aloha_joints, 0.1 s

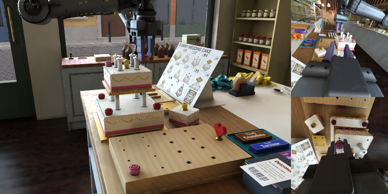R joints -11 8 -8 115 27 -104 38, 354 -259 1043, 0 0 -100, -82 -57 0, 26. L joints 15 50 -71 92 -7 48 23, 310 74 1071, 12 -99 4, -99 -12 -2, 33. Torso joints 694. Base. Camera 392 -1111 1182, -4 95 -32, 100 5 0
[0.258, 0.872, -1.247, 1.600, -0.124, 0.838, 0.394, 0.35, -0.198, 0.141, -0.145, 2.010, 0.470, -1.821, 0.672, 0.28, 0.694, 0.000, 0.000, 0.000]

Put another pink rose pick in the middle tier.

[0.258, 0.872, -1.247, 1.600, -0.123, 0.837, 0.394, 0.35, -0.201, 0.127, -0.138, 1.981, 0.471, -1.788, 0.659, 0.00, 0.694, 0.000, 0.000, 0.000]
